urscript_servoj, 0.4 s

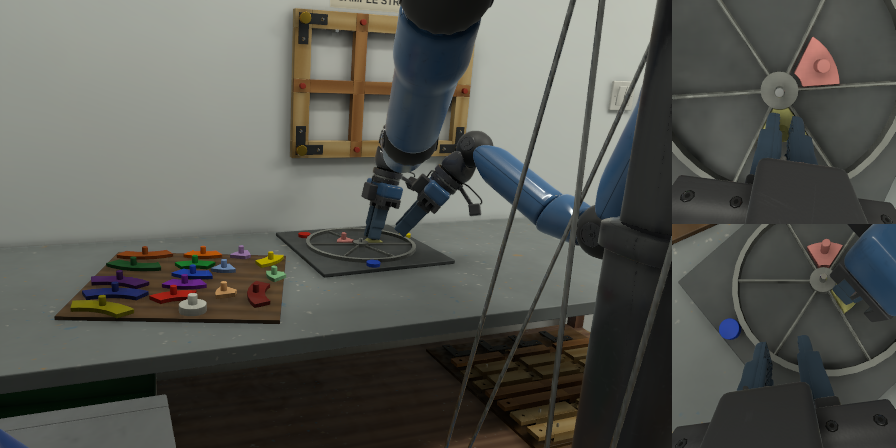R joints -16 9 106 25 -87 -39, 529 12 81, 30 53 -80, 87 -50 0, 28. L joints -22 48 41 -11 -95 116, 643 31 36, -1 21 -98, 100 7 0, 10. Torso joints 676. Base. Camera -577 595 409, 90 -35 -26, -35 -94 4
servoj([-0.2807, 0.1611, 1.8469, 0.4365, -1.5150, -0.6813]) # right
rq_move(180) # right
servoj([-0.3862, 0.8390, 0.7209, -0.1867, -1.6510, 2.0182]) # left
rq_move(227) # left
set_torso([0.676])
set_base([0.000, 0.000, 0.0000])

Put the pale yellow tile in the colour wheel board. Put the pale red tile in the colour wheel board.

servoj([-0.2809, 0.1608, 1.8478, 0.4363, -1.5154, -0.6809]) # right
servoj([-0.3870, 0.8365, 0.7223, -0.1870, -1.6515, 2.0187]) # left
rq_move(194) # left
set_base([0.000, 0.000, -0.0001])
